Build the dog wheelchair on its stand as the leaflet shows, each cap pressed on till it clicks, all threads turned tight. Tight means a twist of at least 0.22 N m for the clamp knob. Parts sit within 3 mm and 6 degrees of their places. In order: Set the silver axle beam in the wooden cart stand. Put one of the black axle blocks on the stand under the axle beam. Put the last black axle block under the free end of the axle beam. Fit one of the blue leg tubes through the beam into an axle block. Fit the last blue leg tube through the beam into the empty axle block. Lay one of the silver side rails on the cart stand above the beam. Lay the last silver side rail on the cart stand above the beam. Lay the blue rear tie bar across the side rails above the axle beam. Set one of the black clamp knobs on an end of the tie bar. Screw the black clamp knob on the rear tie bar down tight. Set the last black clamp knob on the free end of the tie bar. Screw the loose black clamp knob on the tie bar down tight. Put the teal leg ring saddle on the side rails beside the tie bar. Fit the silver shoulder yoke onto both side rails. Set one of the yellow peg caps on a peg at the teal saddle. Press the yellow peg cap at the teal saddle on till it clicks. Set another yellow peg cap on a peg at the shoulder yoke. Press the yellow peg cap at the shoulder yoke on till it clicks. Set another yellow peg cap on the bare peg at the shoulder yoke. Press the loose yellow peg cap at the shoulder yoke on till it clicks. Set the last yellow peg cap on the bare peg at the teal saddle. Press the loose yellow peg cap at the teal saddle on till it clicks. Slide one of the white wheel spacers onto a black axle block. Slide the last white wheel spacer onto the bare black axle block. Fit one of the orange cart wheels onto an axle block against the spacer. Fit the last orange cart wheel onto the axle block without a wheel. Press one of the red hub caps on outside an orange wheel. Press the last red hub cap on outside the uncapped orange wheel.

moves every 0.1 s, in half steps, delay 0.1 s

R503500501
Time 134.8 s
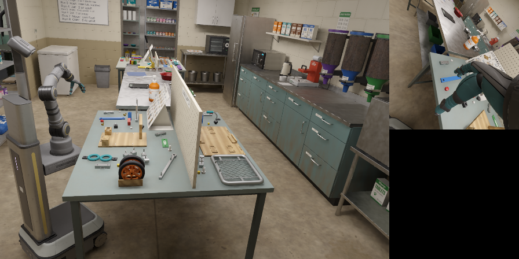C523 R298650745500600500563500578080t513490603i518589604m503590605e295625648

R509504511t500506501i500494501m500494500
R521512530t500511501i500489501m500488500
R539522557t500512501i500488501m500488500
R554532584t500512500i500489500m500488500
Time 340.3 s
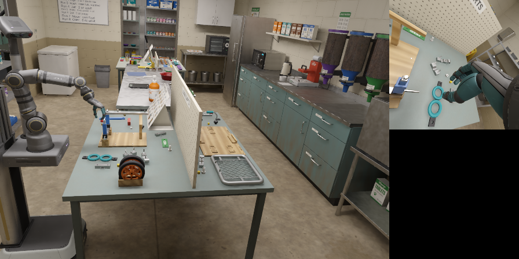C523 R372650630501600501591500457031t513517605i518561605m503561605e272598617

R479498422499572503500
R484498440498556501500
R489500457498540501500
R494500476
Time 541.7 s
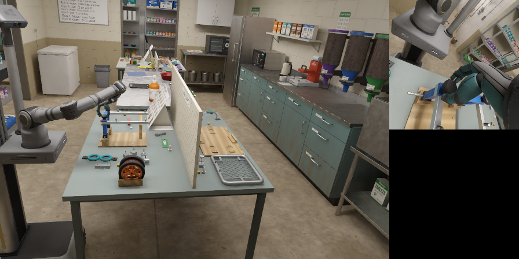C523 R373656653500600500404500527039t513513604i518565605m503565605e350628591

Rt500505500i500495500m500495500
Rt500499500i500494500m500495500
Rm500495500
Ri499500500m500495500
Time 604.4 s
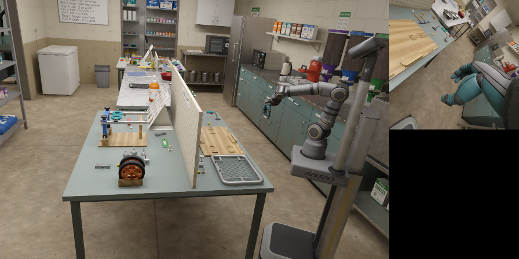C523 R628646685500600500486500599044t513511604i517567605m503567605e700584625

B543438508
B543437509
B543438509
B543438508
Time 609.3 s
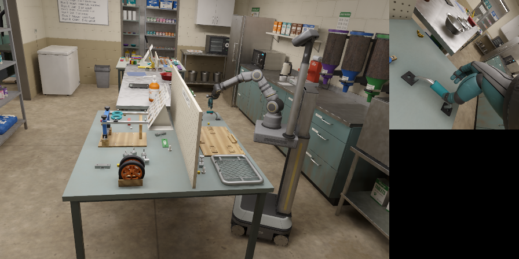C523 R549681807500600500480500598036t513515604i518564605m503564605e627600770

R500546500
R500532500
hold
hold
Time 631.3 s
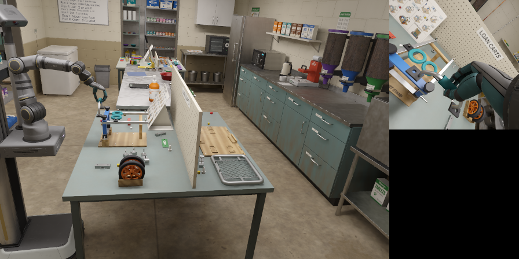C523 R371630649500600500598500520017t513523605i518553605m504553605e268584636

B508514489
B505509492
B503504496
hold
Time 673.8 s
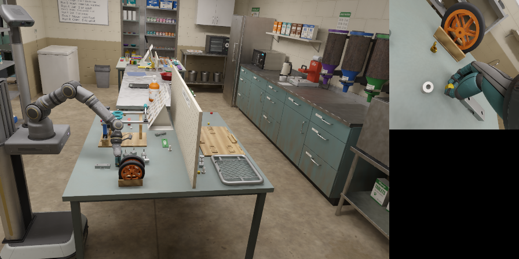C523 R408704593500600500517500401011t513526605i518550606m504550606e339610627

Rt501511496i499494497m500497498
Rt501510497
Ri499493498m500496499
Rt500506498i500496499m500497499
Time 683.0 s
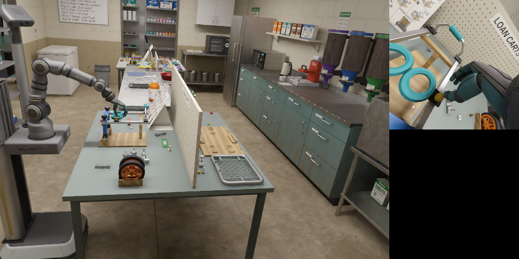C523 R397655657500600501599500516027t513520605i518559605m503560605e299583635

R499506498
R501508497
R502510499
R502510499
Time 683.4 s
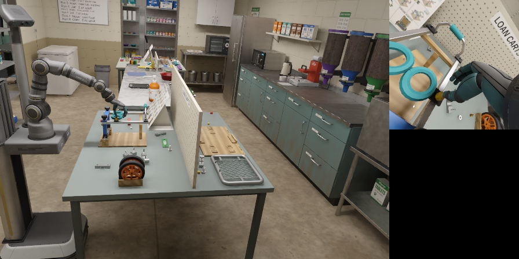C523 R397656657500600501599500516027t513519605i518559605m503560605e299583634

R502514499
R502516499
R502518499
R502522499t499499500
R502524499
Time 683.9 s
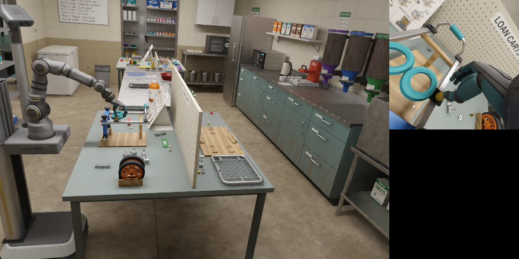C523 R397656657500600501599500516027t513519604i518559605m503560605e299583634

R501526497
R501528497
R501530497
R502534499t500499501
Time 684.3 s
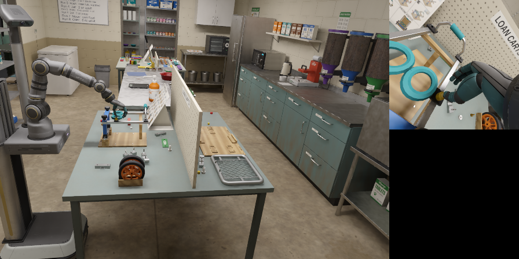C523 R396656657500600501599500516027t513519603i518559605m503560605e300583634

R504536498
R504502498t500499502
Rt500499502
hold
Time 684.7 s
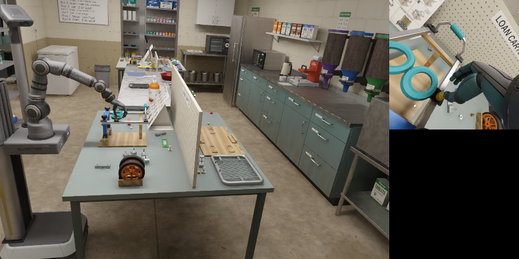C523 R397656657499600501599501516028t513518605i518559605m503560605e300583634

hold
hold
hold
R499502498
R499498498
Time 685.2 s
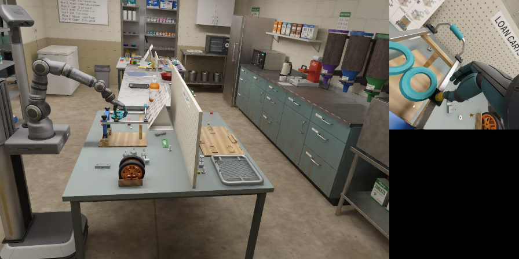C523 R397656657500600501599500516028t513519605i518559605m503560605e299583634

R501494497
R501490497t500499499
Rt500500499
hold
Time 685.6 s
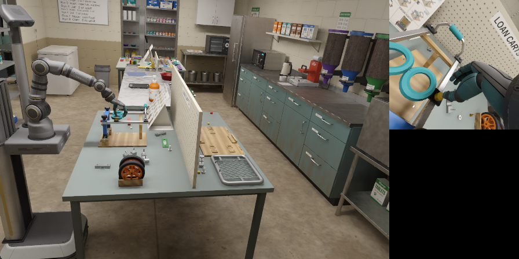C523 R397655657500600501599500516028t513519605i518559605m503560605e298583635

hold
hold
R500478500t500501500i500499500
R498458501500498500500t501512497i500492498m500496499
R484448504500490500500t500502500i500498500m500498500
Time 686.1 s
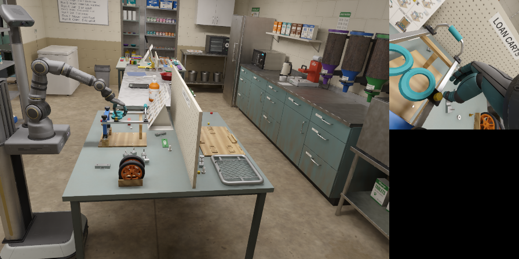C523 R397653657500600501599500516027t513520604i518559605m503560605e298583635

R465450510500478500500t501510498i500494499m500496499
R440458518498458501500t502522491i499485495m500492497
R422464526498442501500t500503500i500498500m500499500
R408468529500430500500t499490503i500507502m500502502
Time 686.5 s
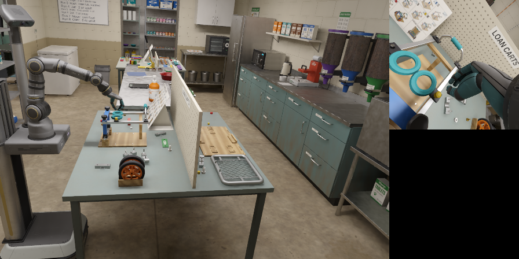C523 R390645659500600500595500530000t514537600i517547602m503553603e292582635

R402466534500426500500m500504502
R399466533502424499500
R397466534500426500500
R405470531501430502500t500498500
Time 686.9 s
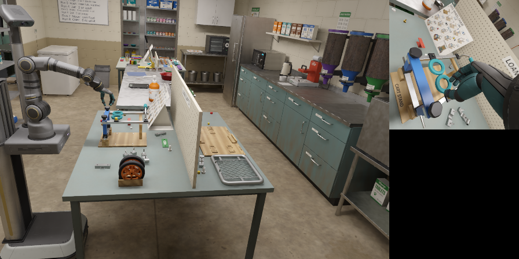C523 R372639665501600500572500570021t513523604i517556605m503556605e278582636

R415472529501438502500
R435480521501450502500
R454486515501464502500
R473492507
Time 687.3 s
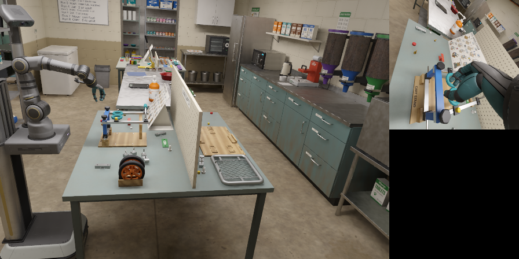C523 R361635668501600500549500587022t513522604i517556605m503557605e273583635

hold
hold
hold
hold
hold
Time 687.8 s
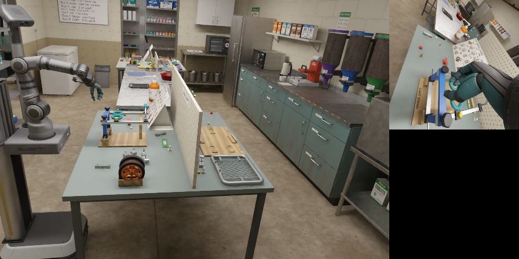C523 R358634669500600500544500590022t513522604i517556605m503557605e272583634

B500497500
B499492501
B498485501
B498478502
B498472502
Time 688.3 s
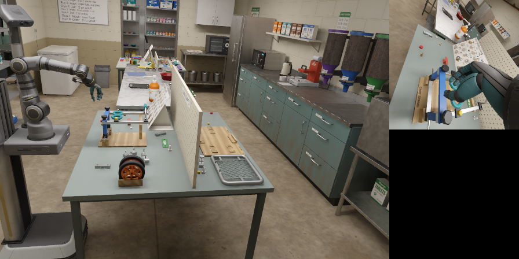C523 R358635667500600500544500590022t513522604i517556605m503557605e272583631

B497467502
B496461503
B496455504
B496450504
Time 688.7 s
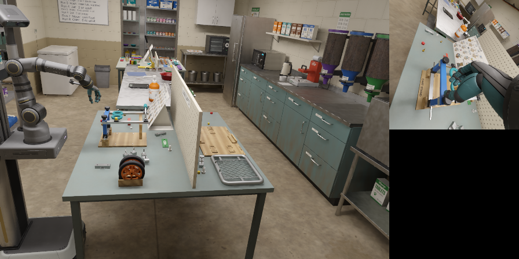C523 R359635651500600500543500590022t513522604i517556605m503557605e273583613

B495446504
B494442504
B494438504
B494434505
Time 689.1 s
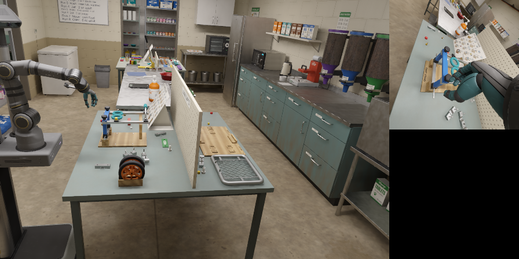C523 R360635629500600500542500591022t513522604i517556605m503557605e275583589

B494431505
B494428505
B494426506
B493425506
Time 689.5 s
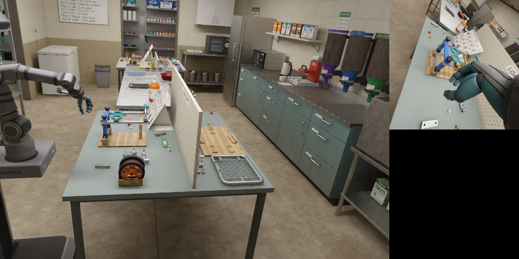C523 R362634601500600500541500591022t513522604i517556605m503557605e278583559

B493424506
B493424505
B493424506
B493424506
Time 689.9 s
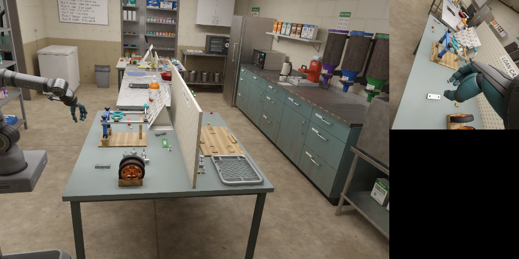C523 R365634575500600500539500592022t513522604i517556605m503557605e281583535

B494425506
B494427505
B494430505
B494433505
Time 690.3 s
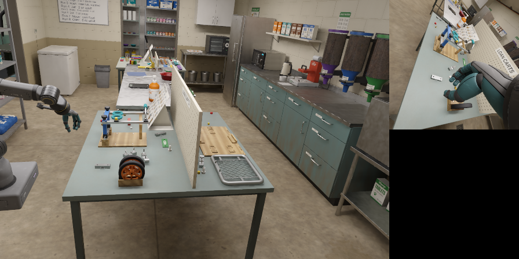C523 R369635541500600500538500593022t513522604i517556605m503557605e285583497

B494436505
R503500501 B494439504
B495443504
B495448504
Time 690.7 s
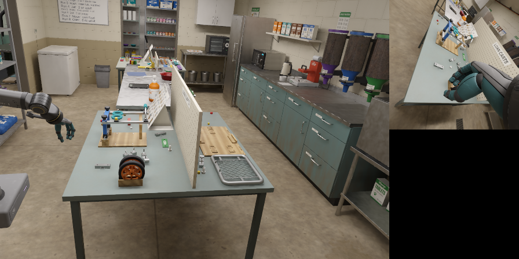C523 R372634516500600500536500593022t513522604i517556605m503557605e289583471

B496453504
B496459503
B497464503
B497470502
